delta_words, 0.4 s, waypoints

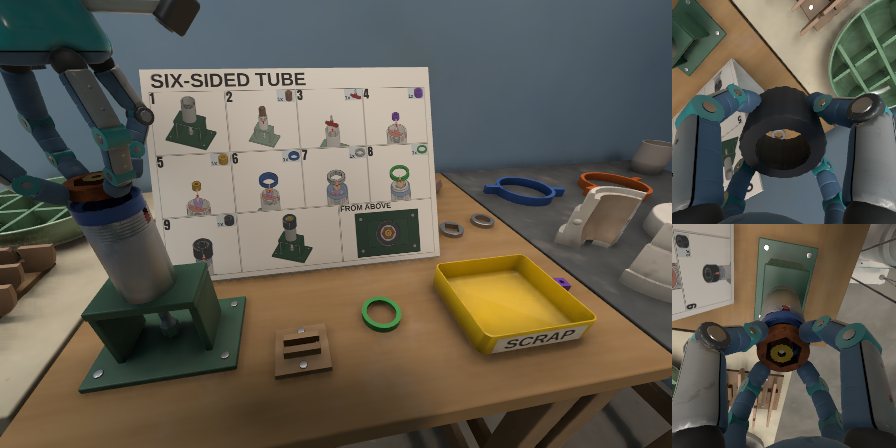R -187 83 201, 0 100 -1, -44 -1 -90, 38, tips 0 -26 123, 25 0 122, 0 25 123, -26 0 123. L -355 -2 345, 0 100 -1, -97 0 -25, 51, tips 0 31 122, 32 0 122, 0 -33 122, -32 0 122. Base. Head -16 32. Camera 289, 0 53 85, 100 0 0

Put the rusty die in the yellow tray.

R right 33 up 31 away 4 tipaway 0 close 15t500511495i487500495m500485494r515500494 L right 1 up 1 near 1 close 14t500466481i454499467m502547466r545499469 B500500500
